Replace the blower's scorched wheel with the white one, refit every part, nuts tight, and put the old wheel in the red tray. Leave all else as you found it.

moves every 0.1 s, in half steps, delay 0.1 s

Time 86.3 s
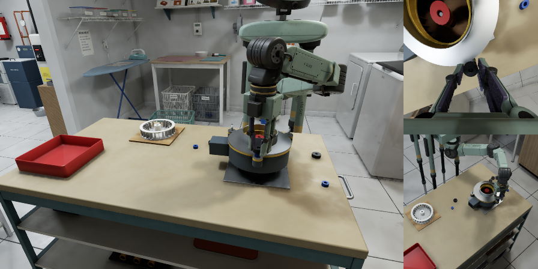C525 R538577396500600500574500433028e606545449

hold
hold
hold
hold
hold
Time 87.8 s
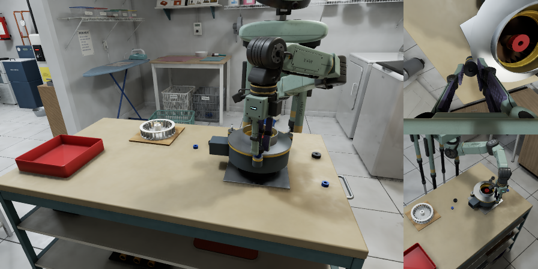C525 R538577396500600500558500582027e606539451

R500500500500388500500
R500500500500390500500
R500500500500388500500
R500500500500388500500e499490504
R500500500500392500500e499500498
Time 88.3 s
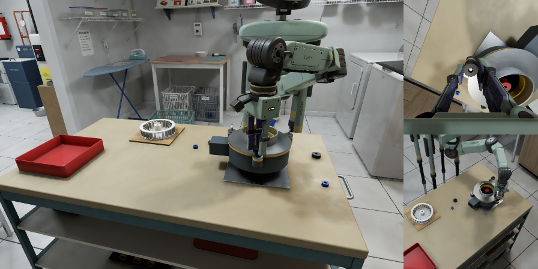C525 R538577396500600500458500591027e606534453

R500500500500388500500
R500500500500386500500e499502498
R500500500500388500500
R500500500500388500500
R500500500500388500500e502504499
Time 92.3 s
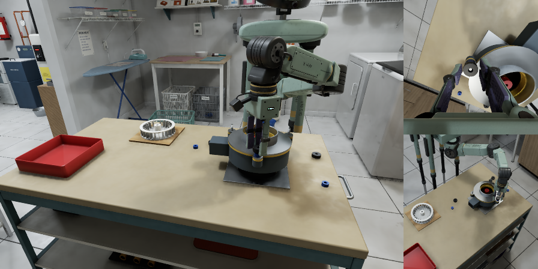C525 R538577396500600500482500598037e606545449

R500500500500612500500
R500502500500610500500
R500500500500608500500e504490505
R500498500500610500500
R500498500500610500500
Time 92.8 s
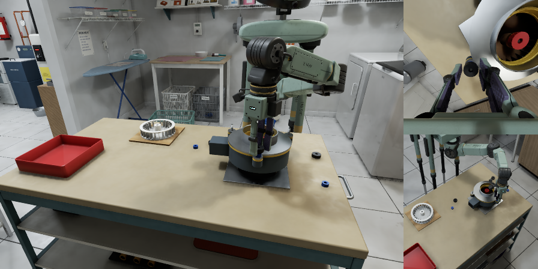C525 R538577396500600500576500565037e606544449

R500502500500610500500
R500502500500610500500e502504499
R500500500500610500500e501490504
R500498500500610500500
R500498500500602500500
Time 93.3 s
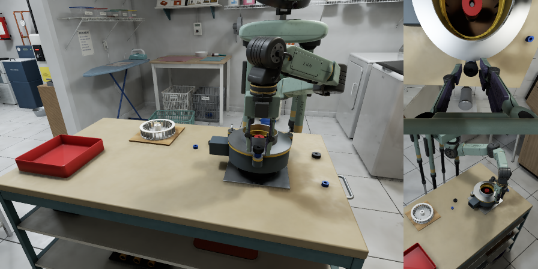C525 R538577396500600500595500467037e606544449

R500502500500566500500
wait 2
R500498500500500500500
hold
R500500500
R500500500500500500480
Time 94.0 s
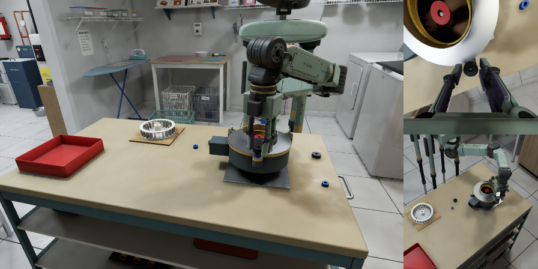C525 R538577396500600500574500433037e606545449

hold
hold
hold
hold
hold
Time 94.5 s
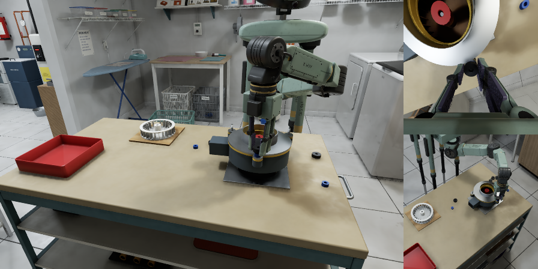C525 R538577397500600500574500433028e606545449

hold
hold
R502500499500492500500
R502500499500454500500
R502500499500412500500
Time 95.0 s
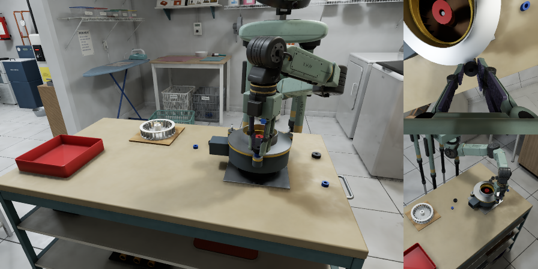C525 R538577397500600500579500438027e606545449

R502500499500392500500
R502500499500386500500
R502500499500388500500e500480506
R502500499500388500500
R502500499500386500500
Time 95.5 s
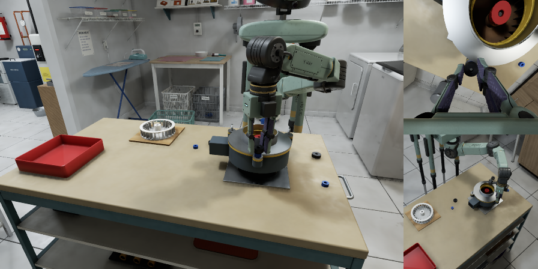C525 R538577396500600500594500533027e606542450

R503500501500388500500
R503500501500388500500
R503500501500390500500
R501500502500388500500
R501500502500388500500
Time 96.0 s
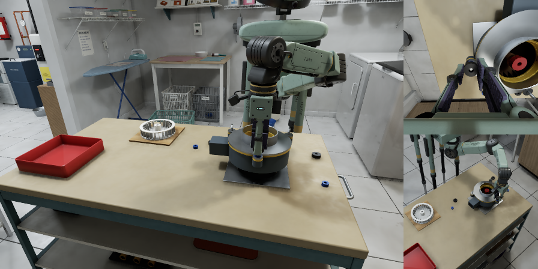C525 R538577396500600500519500598027e606537452

R501500502500386500500
R501500502500388500500
R501500502500390500500e503498501
R501500502500392500500
R499500503500390500500e500498500
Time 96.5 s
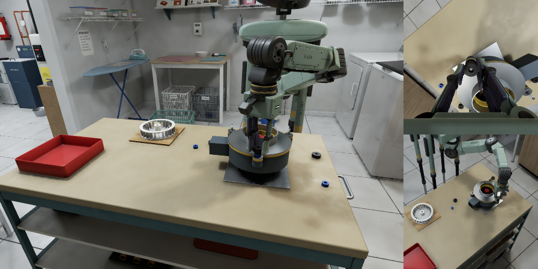C525 R538577396500600500424500565027e606534453

R499500503500388500500e500502500
R499500503500390500500
R498500501500390500500e499504498
R498500501500392500500
R498500501500390500500e498498501
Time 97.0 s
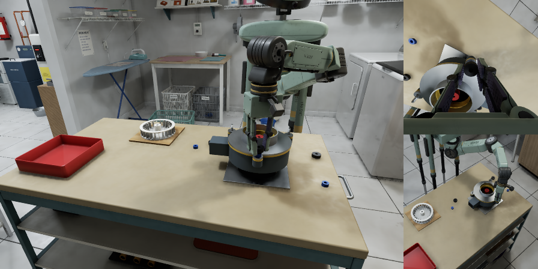C525 R539577396500600500406500467027e606534454

R498500501500390500500e499506496
R498500501500388500500
R498500501500386500500e499494503
R499500498500388500500e499504498
R499500498500388500500
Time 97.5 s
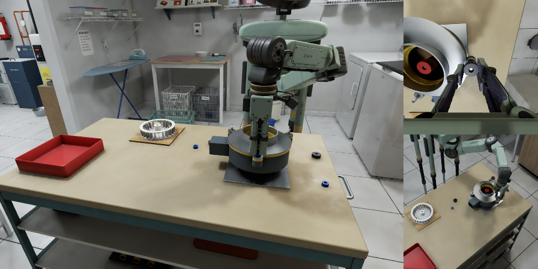C525 R538576397500600500491500400027e606534454

R499500498500396500500
R499500498500436500500
R499500498500476500500
hold
hold
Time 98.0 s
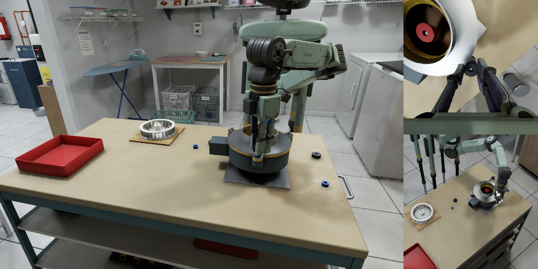C525 R538576397500600500540500408027e606531455

R499500498500500500510
hold
hold
hold
R503500501500508500500
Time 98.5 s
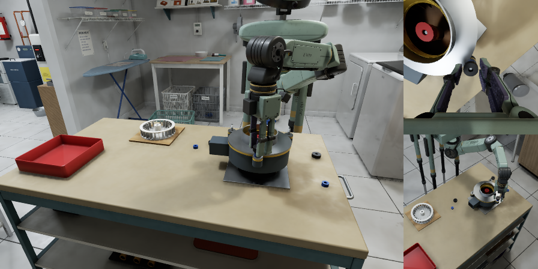C525 R538576396500600500541500409037e605531455

R501500502500548500500
R500500500500588500500
R500500500500608500500
R500502500500608500500
R500500500500610500500
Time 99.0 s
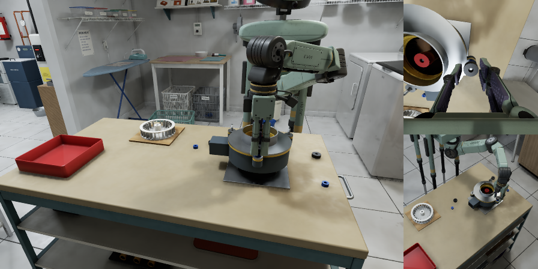C525 R538576396500600500476500403037e606534453

R500500500500612500500
R500500500500610500500
R500500500500610500500
R500500500500610500500
R500500500500608500500
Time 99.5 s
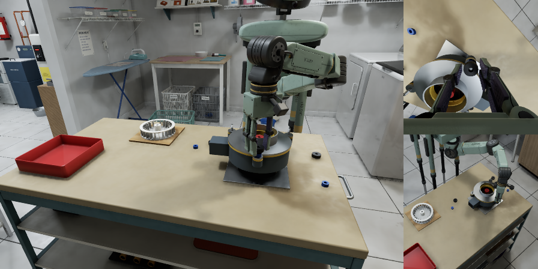C525 R538576396500600500404500472037e606539451

R500502500500612500500
R500500500500612500500
R500500500500608500500
R500500500500610500500
R500500500500612500500
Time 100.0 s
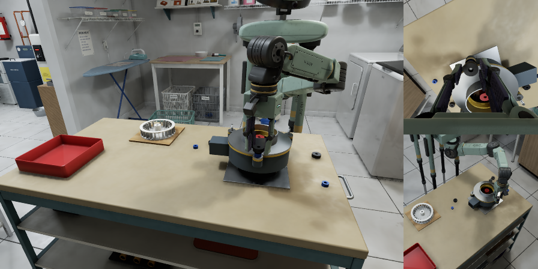C525 R538576396500600500428500569037e606543450

R500500500498608501500
R500500500500610500500e501496502
R500500500500612500500
R498500501500610500500
R500502500500612500500
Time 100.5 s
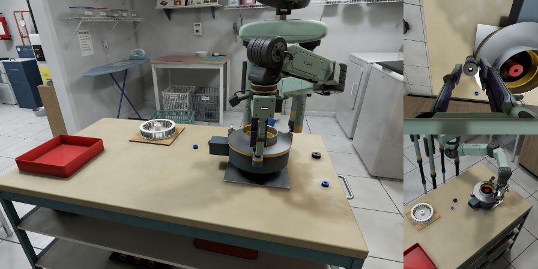C525 R538576396500600500523500597037e606544449

R500500500500610500500e501492504
R500500500500612500500
R500498500500608500500
R499500498500608500500
R500500500500612500500e503498501
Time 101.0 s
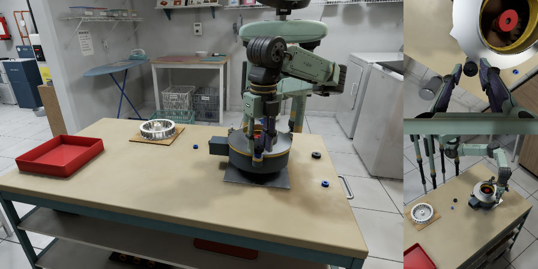C525 R538576396500600500596500529037e606545449

R500500500500604500500e502482506
R500500500500566500500
hold
R500500500500504500500
hold
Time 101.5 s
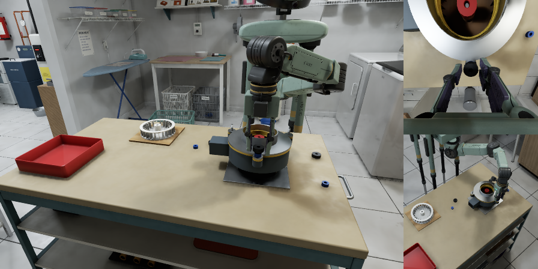C525 R538577396500600500595500469037e606543449

hold
R500500500500498500480
hold
R500500500500500500500
hold
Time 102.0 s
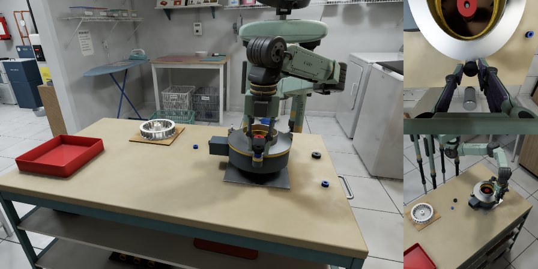C525 R538576397500600500595500469028e606543449

hold
hold
hold
hold
R502500499500492500500
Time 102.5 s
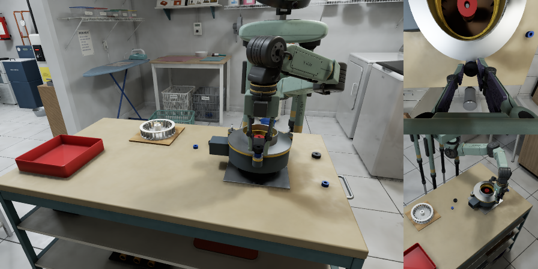C525 R538576397500600500595500469027e606543449

R502500499500454500500
R502500499500412500500
R502500499500392500500
R502500499500390500500
R502500499500386500500
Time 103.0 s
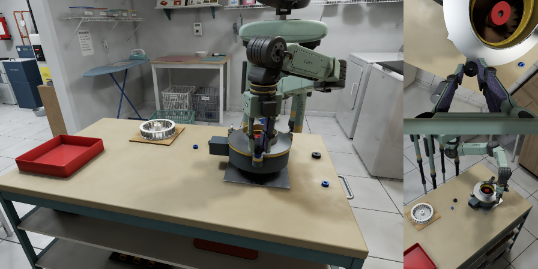C525 R538576396500600500595500532027e606542450

R502500499500386500500
R502500499500390500500
R503500501500390500500
R503500501500386500500
R503500501502386499500
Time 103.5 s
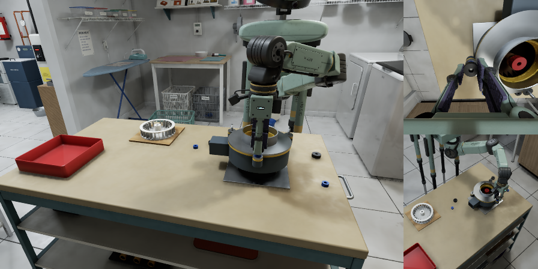C525 R538576396500600500519500598027e606537452

R501500502502388499500
R501500502500390500500
R501500502500388500500e499494503
R501500502502386499500
R501500502502388499500e497500499
